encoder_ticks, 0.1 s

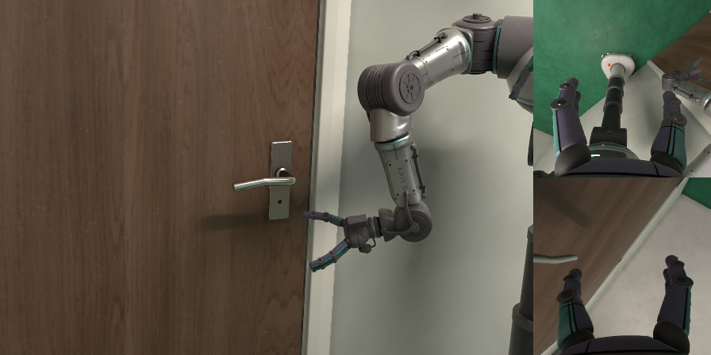R joints 81 25 16 95 -133 -92 47, 282 -383 950, 29 -92 -27, 63 40 -67, 83, tips 0 -50 96, 8 49 97, -8 49 97. L joints 123 3 78 75 125 90 -21, 325 -26 1240, 0 0 -100, 0 -100 0, 83, tips 0 50 96, 8 -49 97, -8 -49 97. Torso joints 488. Camera 1637 59 1452, -90 -35 -27, -37 93 4
2974,2333,2229,3134,532,998,2587,83,0,-50,96,8,49,97,-8,49,97,3451,2083,2934,2904,3465,3070,1803,83,0,50,96,8,-49,97,-8,-49,97,488

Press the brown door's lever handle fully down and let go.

done
